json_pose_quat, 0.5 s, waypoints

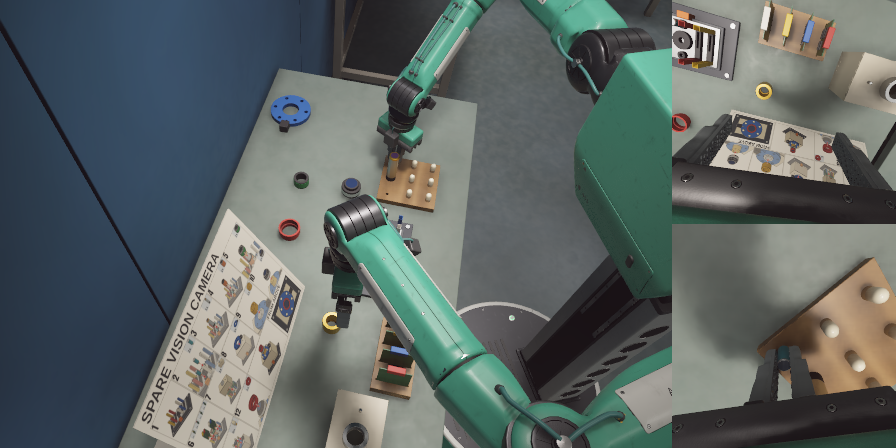R 338 -491 39, 0 1 -100, -58 82 0, 13. L 589 -15 277, 1 0 -100, 34 94 1, 110. Base. Camera 724 383 1115, -14 -54 -83, -98 21 3
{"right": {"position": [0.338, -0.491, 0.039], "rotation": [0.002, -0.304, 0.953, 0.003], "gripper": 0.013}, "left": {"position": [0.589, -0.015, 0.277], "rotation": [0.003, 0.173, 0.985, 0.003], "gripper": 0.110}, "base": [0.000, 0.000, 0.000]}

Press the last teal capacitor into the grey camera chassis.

{"right": {"position": [0.340, -0.481, 0.119], "rotation": [0.001, -0.307, 0.952, 0.004], "gripper": 0.000}, "left": {"position": [0.589, -0.016, 0.277], "rotation": [-0.001, 0.168, 0.986, 0.003]}}
